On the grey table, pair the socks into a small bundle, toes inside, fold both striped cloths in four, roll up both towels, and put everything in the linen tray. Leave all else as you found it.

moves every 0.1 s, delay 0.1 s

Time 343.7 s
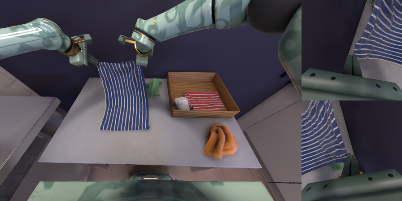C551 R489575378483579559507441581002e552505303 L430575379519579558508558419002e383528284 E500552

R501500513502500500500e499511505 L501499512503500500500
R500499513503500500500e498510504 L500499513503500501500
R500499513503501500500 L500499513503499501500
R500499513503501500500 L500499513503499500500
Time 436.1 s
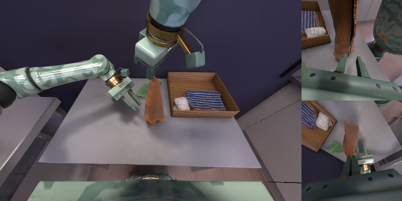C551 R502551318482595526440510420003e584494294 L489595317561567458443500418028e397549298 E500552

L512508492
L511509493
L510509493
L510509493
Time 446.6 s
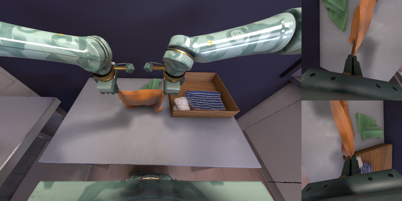C551 R520586332496596529502471596003e591515302 L464587333497596529498529404003e400514295 E500552

R500521477497500499500 L500521476497500501500
R500521475497500498500 L500521475497500501500
R500520475497500498500 L500520475497499501500
R500520475496501499500 L500520476497499501500
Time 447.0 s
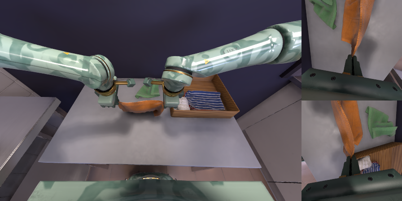C551 R520595322498597525501475597003e590519304 L464596323495597525498525403003e400517296 E500552

R500519477496501499500 L500519477497500501500
R500518478497500499500 L500518478497500501500
R500517478497500499500 L500516479497500501500
R500516478496500500500 L500516479496500500500
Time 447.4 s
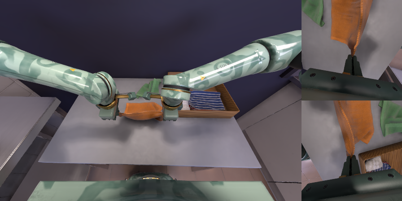C551 R519604313500598521501479598003e587524306 L463604314493598521498521402003e401520298 E500552

R500515479496500500500 L500516479496499500500
R500515480496500500500 L500516479496499500500
R500515480496500500500e495509503 L500515479496500501500
R500515480496500500500 L500514480496500501500
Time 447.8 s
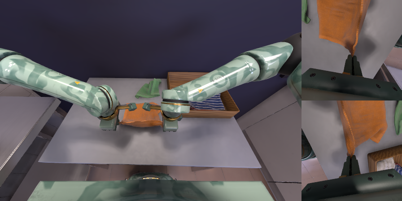C551 R519611304500599515501485599003e586529307 L463611305493599516498516401003e402524300 E500552

R500513481496500500500 L500513481496500500500
R500513481496500500500 L500513481496500500500
R500512482496500500500 L500512482496500500500
R500511484496500500500 L500511484496500501500
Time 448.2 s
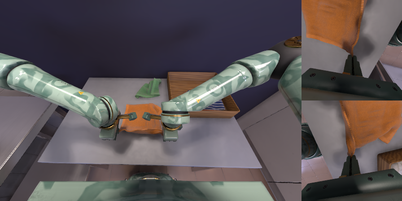C551 R519616296500599510501490599003e584533308 L463616297492599510498510401003e404528302 E500552

R500509486496500500500 L500510487497499501500
R500508488496500500500 L500509488497499500500
R500505492 L500505492497500500500
R500502497
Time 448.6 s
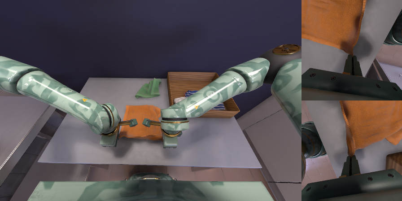C551 R519620291500600505501495600003e583537309 L463620292492599506499506400003e406532303 E500552

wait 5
R500500500
hold
R500500500 L500500499
hold
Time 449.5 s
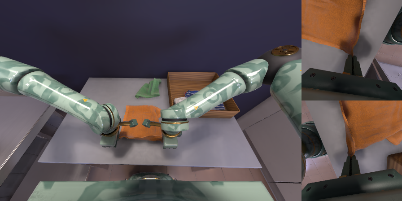C551 R519621291500600505501495600003e583538309 L463621292491599505498505400003e406532303 E500552

hold
R500491501499500500500 L500491501
R500483502498500501500 L500482502499500499500
R501477502 L500476503
R501475503498500501500 L500475503498500499500
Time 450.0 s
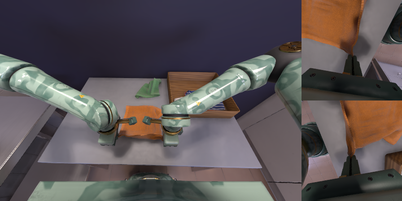C551 R519616291499600503501497600003e584535308 L463616292492600504498504400003e405529302 E500552

R500472504497500501500 L499473504
R500471504 L499471504
R501469504498501500500 L500469504499500499500
R501469504498501500500 L500469504498499499500
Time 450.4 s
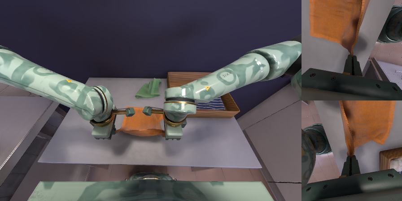C551 R519604293498600501501499600003e588528306 L463604294493600503498503400003e402520299 E500552

R500469504497500501500 L500469504
R500469503 L500469503498500500500
R500470502498500501500 L500469502498500499500
R500471501498500500500 L500470501
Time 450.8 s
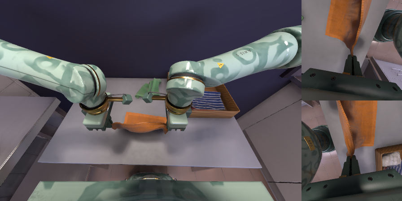C551 R520591295497600498501502600003e591521304 L463591295494600501498501400003e399511293 E500552

R500471500 L500471500500500499500
R500471499500500501500 L500471499501500499500
R500471499 L500471499502500499500
R500470498 L500470498502500499500
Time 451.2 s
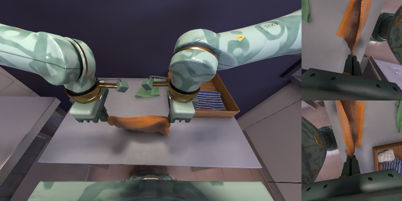C551 R520578295495600497501503600003e593514301 L463578295496600502499502400003e396504288 E500552

R500470498500500500500 L500470498502500499500
R500470498501500501500 L500469498502500499500
R500471497 L500470497502500499500
R500472497 L500472497502500499500
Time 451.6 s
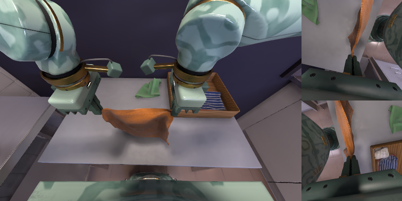C551 R520565294494600498501502600003e595508297 L463565295498600505499505400003e394498281 E500552

R500474497500500500500 L500474497502500499500
R499476498501500501500 L500476497502500499500
R500479498 L500479498502500499500
R500483498 L500483498502500499500
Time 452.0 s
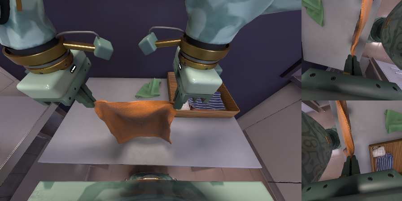C551 R520555293493600500501501600003e596502294 L463555294500600509499509400003e393493275 E500552

R500489498 L500490499
hold
hold
hold
